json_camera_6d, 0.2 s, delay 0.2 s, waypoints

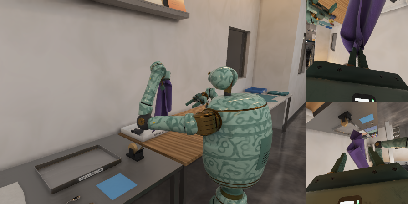R 277 25 1435, -82 47 -32, 45 20 -87, 66. L 64 -147 1251, 17 13 98, -98 -4 18, 7. Base. Camera 706, -1 -98 -22
{"right": {"position": [0.277, 0.025, 1.435], "rotation": [0.341, 0.862, 0.376, 0.452, 0.200, -0.869], "gripper": 0.066}, "left": {"position": [0.064, -0.147, 1.251], "rotation": [-0.057, 0.991, -0.118, -0.983, -0.035, 0.181], "gripper": 0.007}, "base": [0.000, 0.000, 0.000]}

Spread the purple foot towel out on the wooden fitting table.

{"right": {"position": [0.278, 0.025, 1.435], "rotation": [0.341, 0.862, 0.376, 0.452, 0.200, -0.869], "gripper": 0.066}, "left": {"position": [0.065, -0.147, 1.250], "rotation": [-0.052, 0.990, -0.128, -0.983, -0.028, 0.183], "gripper": 0.005}, "base": [-0.001, -0.074, 0.000]}
